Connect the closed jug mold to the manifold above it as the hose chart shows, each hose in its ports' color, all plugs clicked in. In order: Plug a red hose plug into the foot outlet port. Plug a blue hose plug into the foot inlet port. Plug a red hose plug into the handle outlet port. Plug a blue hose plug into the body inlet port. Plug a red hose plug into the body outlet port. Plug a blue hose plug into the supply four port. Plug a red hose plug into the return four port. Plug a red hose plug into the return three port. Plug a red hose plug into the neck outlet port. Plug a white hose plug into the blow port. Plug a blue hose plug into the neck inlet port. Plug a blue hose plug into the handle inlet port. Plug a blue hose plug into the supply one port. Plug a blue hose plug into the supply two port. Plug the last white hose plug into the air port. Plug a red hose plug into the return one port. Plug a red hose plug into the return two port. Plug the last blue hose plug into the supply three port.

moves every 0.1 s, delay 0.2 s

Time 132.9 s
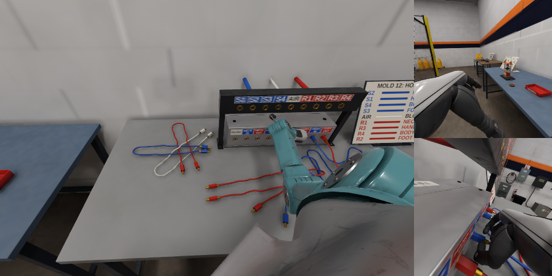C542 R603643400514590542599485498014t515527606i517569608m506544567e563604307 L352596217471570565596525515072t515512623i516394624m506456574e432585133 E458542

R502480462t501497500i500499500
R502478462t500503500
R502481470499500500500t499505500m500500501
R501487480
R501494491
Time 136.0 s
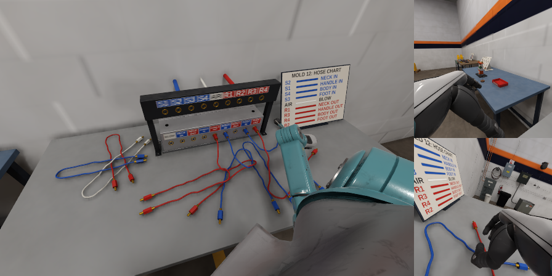C542 R592634382507591541598486514011t517528605i518564607m506543574e564612288 L352596217471570565596525515072t515512623i516394624m506456574e432585133 E458542

R451508508497481501500e497501497
R450508506497480501500i500501500e499501497
R449507504497480501500e497502497
R448507501497481501500e495502497
R448506499498481501500e495502497
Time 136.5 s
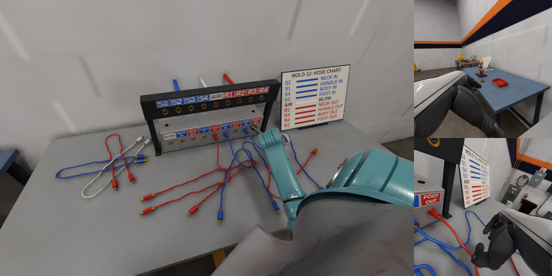C542 R565638386493593536587489548014t517527607i517568608m506543574e561613286 L352596217471570565596525515072t515512623i516394624m506456574e432585133 E458542

R448506496498481501500e496502496
R448506493498480501500
R447505491498480502500
R448504489498481502500
R448503487499481502500
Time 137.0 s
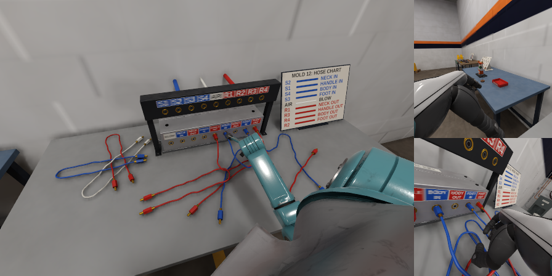C542 R536641383480594527565492576014t517527607i517568608m506543574e558614285 L352596217471570565596525515072t515512623i516394624m506456574e432585133 E458542

R449503484499481502500e498501497
R450503481499481502500e499500498
R451502479499481502500
R452501477499481502500
R453500475499481502500
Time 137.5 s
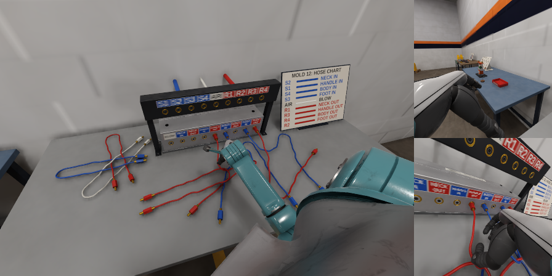C542 R511643374470594518538495592014t517527607i517568608m506543574e556615283 L352596217471570565596525515072t515512623i516394624m506456574e432585133 E458542

R454499473500482503500
R455498471500482503500e498501498
R456498469500482503500e501500501
R458497468500482503500e503499504
R459496466500482504500e501499503
